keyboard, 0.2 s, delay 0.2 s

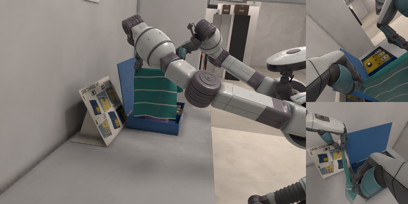R 130 224 1411, -21 86 -46, -59 26 76, 0, tips 22 45 154, 35 63 155, 9 63 154. L -61 223 1449, -7 98 16, -19 14 -97, 0, tips 19 -48 154, 34 -60 154, 9 -62 155. Base. Camera 598, 2 27 96, 100 -8 0

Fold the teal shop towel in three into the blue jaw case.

R> d6 f11 w31 L> d6 f11 w32
